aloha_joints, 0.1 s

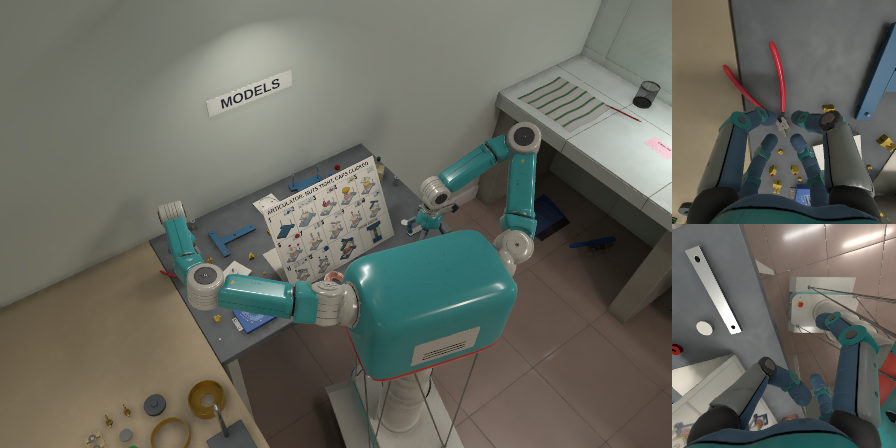R joints 119 56 -101 137 107 -62 -40, 292 -145 90, 0 0 -100, -71 70 0, 19, tips 0 23 85, 52 0 124, 0 56 123, -52 0 123. L joints 65 88 -64 69 -81 87 -31, 457 615 72, 0 0 -100, 89 -45 0, 26, tips 0 20 123, 20 0 123, 0 -20 123, -20 0 123. Torso joints 370. Base. Camera -664 512 1474, 61 -22 -77, -32 -95 2
[1.132, 1.544, -1.117, 1.205, -1.411, 1.523, -0.536, 0.21, 0.000, 0.020, 0.123, 0.020, 0.000, 0.123, 0.000, -0.020, 0.123, -0.020, 0.000, 0.123, 2.082, 0.981, -1.770, 2.388, 1.862, -1.090, -0.701, 0.15, 0.000, 0.023, 0.085, 0.052, 0.000, 0.124, 0.000, 0.056, 0.123, -0.052, 0.000, 0.123, 0.370, 0.000, 0.000, 0.000]

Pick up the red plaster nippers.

[1.130, 1.539, -1.118, 1.198, -1.412, 1.519, -0.539, 0.21, 0.000, 0.020, 0.123, 0.020, 0.000, 0.123, 0.000, -0.020, 0.123, -0.020, 0.000, 0.123, 2.082, 0.981, -1.770, 2.387, 1.862, -1.090, -0.701, 0.15, 0.000, 0.023, 0.083, 0.052, 0.000, 0.124, 0.000, 0.056, 0.123, -0.052, 0.000, 0.124, 0.370, 0.000, 0.000, 0.000]
